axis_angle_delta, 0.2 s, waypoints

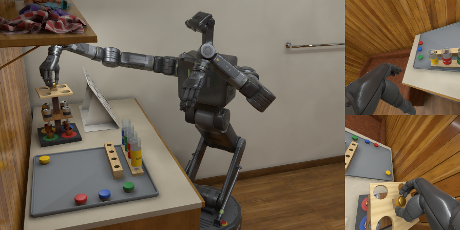R 555 -586 1113, 0 0 -100, 96 28 0, 34, tips 15 23 124, 23 72 125, 6 71 125, -10 40 66, -22 39 60. L 499 149 1135, -1 0 -100, -100 0 1, 96, tips 15 12 123, 21 -106 124, 4 -106 125, -13 -107 122, -28 -104 102. Base. Camera 1766 796 1665, -80 -46 -38, -50 86 1

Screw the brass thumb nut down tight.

right position: 0.0 -0.2 -0.1; rotation: -0.31 0.50 -0.81 0.1; gripper: 3.4; thumb: 0.0 0.0 0.0; index: 0.0 0.0 0.0; middle: 0.0 0.0 0.0; ring: 0.0 0.0 0.0; little: 0.0 0.0 0.0
left position: 0.0 0.0 0.0
base: 0.0 0.0 0.0
